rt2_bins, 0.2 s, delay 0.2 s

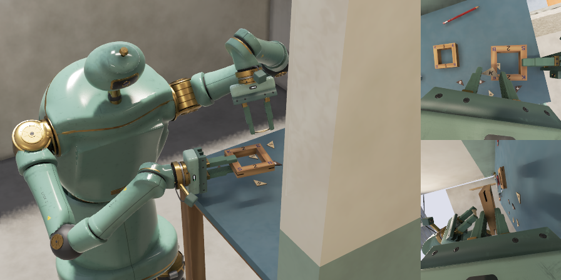R 615 157 905, 22 98 0, -1 0 -100, 19. L 604 254 976, 45 -2 -90, -42 -89 -19, 39. Camera 1627 -477 1759, -73 41 -55, 51 86 -3

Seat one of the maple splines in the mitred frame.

0 128 128 128 128 128 128 233 116 108 130 150 149 56 189
